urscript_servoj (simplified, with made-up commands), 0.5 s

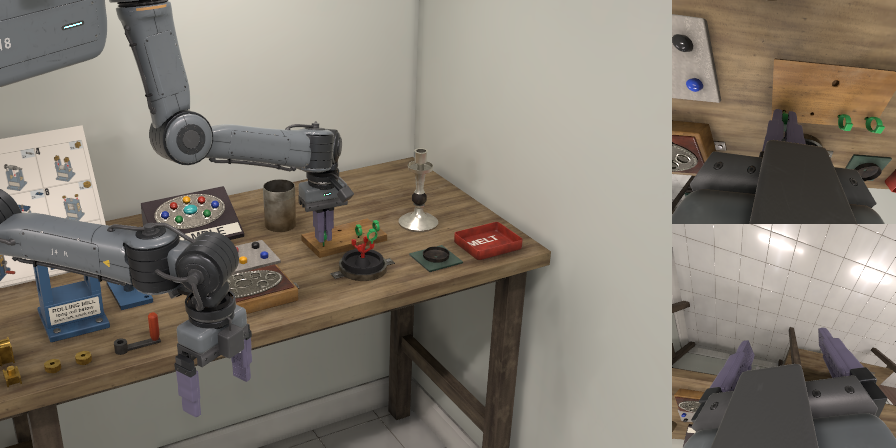R joints 16 -6 -18 77 -1 -94 20, 506 -82 166, 0 0 -100, 0 -100 0, 94. L joints 11 -4 70 79 48 -74 34, 192 566 46, 0 0 -100, 51 86 0, 8. Torso joints 668. Base. Camera 1329 -864 1009, -54 70 -46, 79 61 -1
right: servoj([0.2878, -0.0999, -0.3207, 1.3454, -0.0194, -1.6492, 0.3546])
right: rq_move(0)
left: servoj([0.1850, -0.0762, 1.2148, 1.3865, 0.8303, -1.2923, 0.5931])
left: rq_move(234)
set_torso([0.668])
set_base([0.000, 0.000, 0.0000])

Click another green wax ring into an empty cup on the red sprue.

left: servoj([-0.0444, -0.0129, 0.9069, 1.6371, 0.7430, -1.6055, 0.3027])
left: rq_move(255)
set_base([0.000, 0.000, -0.0002])
